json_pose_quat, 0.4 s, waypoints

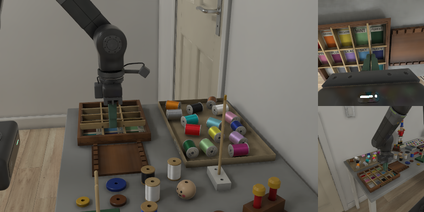R 441 -42 38, 0 0 -100, -5 -100 0, 3. Base. Camera 357 -985 471, 20 90 -38, 98 -22 1
{"arm": {"position": [0.441, -0.042, 0.038], "rotation": [0.001, 1.000, -0.023, -0.001], "gripper": 0.003}, "base": [0.000, 0.000, 0.000]}

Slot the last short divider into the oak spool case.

{"arm": {"position": [0.441, -0.043, 0.033], "rotation": [0.000, 1.000, -0.023, -0.001], "gripper": 0.000}}
